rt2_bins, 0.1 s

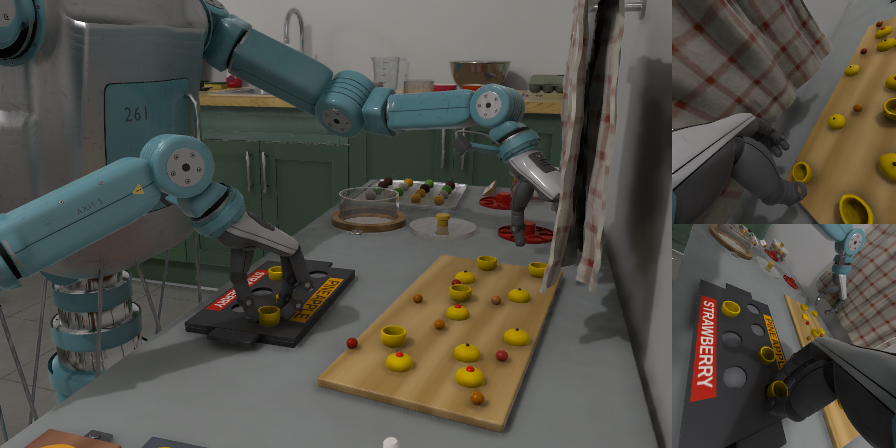R 393 -122 32, 0 0 -100, 70 71 0, 23, tips 15 26 124, 21 64 126, 4 66 125. L 707 163 64, 0 0 -100, -87 50 0, 51, tips 15 -13 124, 21 -80 125, 4 -79 125. Base. Camera 724 -769 346, -33 90 -27, 94 35 -1

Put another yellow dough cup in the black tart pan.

0 128 128 127 128 128 128 232 128 128 128 128 128 128 128 128 128 128 128 128 128 128 128 117 128 128 128 128 128 128 128 128 128 128 128 128
